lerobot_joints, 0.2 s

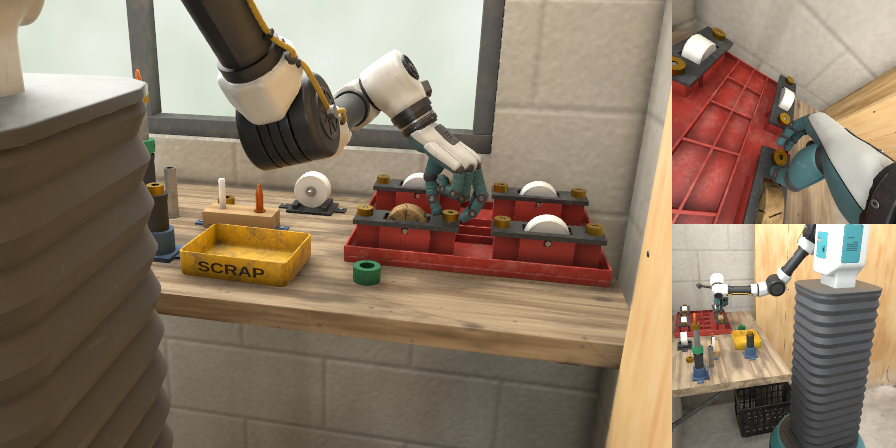R joints 25 18 65 -20 -97 98, 449 -489 85, 1 1 -100, -30 -95 -1, 31, tips 16 24 124, 24 69 125, 6 70 126, -10 40 66, -21 39 60. Torso joints 447. Base. Camera -542 -436 406, 93 12 -34, 13 -99 1
{"j1.pos": 25.4, "j2.pos": 18.2, "j3.pos": 64.7, "j4.pos": -20.0, "j5.pos": -96.6, "j6.pos": 97.5, "grip.pos": 32, "thumb_x.pos": 15.6, "thumb_y.pos": 23.6, "thumb_z.pos": 124.3, "index_x.pos": 24.1, "index_y.pos": 69.5, "index_z.pos": 125.2, "middle_x.pos": 6.5, "middle_y.pos": 69.9, "middle_z.pos": 125.6, "ring_x.pos": -10.0, "ring_y.pos": 39.9, "ring_z.pos": 66.1, "little_x.pos": -21.1, "little_y.pos": 38.8, "little_z.pos": 59.7, "t1.pos": 446.9, "forward.pos": 0.0, "left.pos": 0.0, "turn_left.pos": 0.0}

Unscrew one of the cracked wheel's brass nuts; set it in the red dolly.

{"j1.pos": 36.4, "j2.pos": 17.2, "j3.pos": 47.4, "j4.pos": -18.8, "j5.pos": -103.2, "j6.pos": 117.4, "grip.pos": 32, "thumb_x.pos": 15.7, "thumb_y.pos": 24.4, "thumb_z.pos": 124.3, "index_x.pos": 24.1, "index_y.pos": 69.4, "index_z.pos": 125.2, "middle_x.pos": 6.5, "middle_y.pos": 69.9, "middle_z.pos": 125.7, "ring_x.pos": -10.0, "ring_y.pos": 39.8, "ring_z.pos": 66.0, "little_x.pos": -20.7, "little_y.pos": 38.8, "little_z.pos": 59.7, "t1.pos": 446.9, "forward.pos": -0.1, "left.pos": 0.1, "turn_left.pos": 0.0}
